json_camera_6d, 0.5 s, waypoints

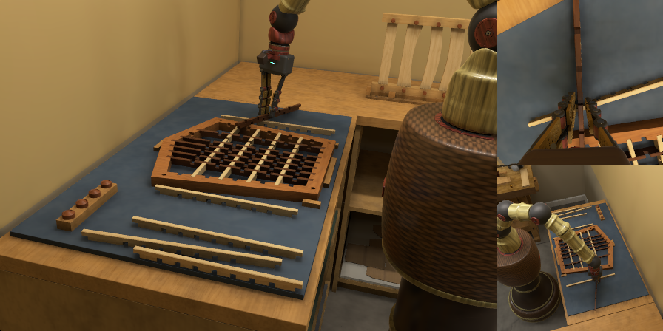R 62 -174 1504, -14 91 38, 82 33 -47, 18. Base. Camera 537, 4 -90 -42
{"arm": {"position": [0.062, -0.174, 1.504], "rotation": [0.558, -0.244, 0.793, 0.817, 0.328, -0.474], "gripper": 0.018}, "base": [0.000, 0.000, 0.000]}

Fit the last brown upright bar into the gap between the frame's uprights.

{"arm": {"position": [0.062, -0.172, 1.506], "rotation": [0.558, -0.244, 0.793, 0.817, 0.329, -0.474], "gripper": 0.000}, "base": [0.000, 0.000, 0.000]}
